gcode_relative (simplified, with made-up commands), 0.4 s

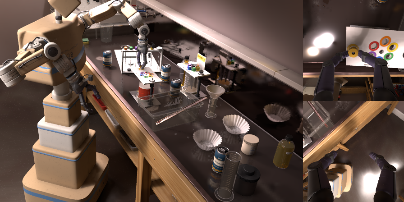R 414 -421 249, 54 17 -82, 3 -98 -18, 84, tips 0 -51 146, 0 50 146. L 464 185 196, 0 0 -100, 71 -71 0, 17, tips 0 17 145, 0 -17 146. Base. Camera 970 -1657 1059, -19 84 -50, 96 26 7

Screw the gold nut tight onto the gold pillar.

T1 G91 G1 X0.0 Y0.0 Z0.0 A0.0 B0.0 C0.0 S84.4
T2 G91 G1 X0.0 Y0.0 Z0.0 A0.0 B0.0 C0.0 S1.6
T2 M100 (thumb) 0.0 6.3 4.5
T2 M100 (index) 0.0 -7.2 8.9
